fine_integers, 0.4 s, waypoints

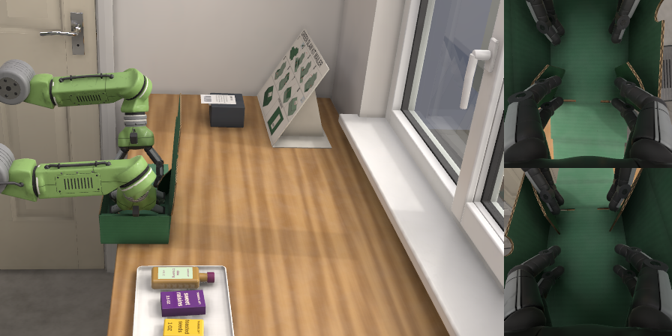R 645 -90 29, 6 67 -74, 100 -9 0, 80, tips 18 -48 147, 18 48 147, -18 49 147, -18 -48 147. L 649 14 47, 3 -38 -93, -99 11 -7, 78, tips 18 46 147, 18 -48 147, -18 -48 146, -18 48 147. Base. Camera 591 -1606 954, 19 86 -47, 98 -18 7
64508,-9031,2928,-18815,-17211,-7245,7964,1836,-4785,14688,1842,4779,14665,-1842,4927,14672,-1842,-4779,14687,64930,1401,4695,19018,-21533,4464,7794,1833,4631,14722,1842,-4763,14677,-1842,-4808,14634,-1842,4777,14655,0,0,0

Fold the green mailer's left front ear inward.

64300,-9028,1554,-18786,-17259,-7231,7996,1836,-4805,14604,1842,4773,14671,-1842,5228,14684,-1842,-4400,14826,66207,2925,5174,18975,-21307,4744,8106,1834,4784,14670,1842,-4867,14667,-1842,-4867,14613,-1842,4804,14655,0,0,0
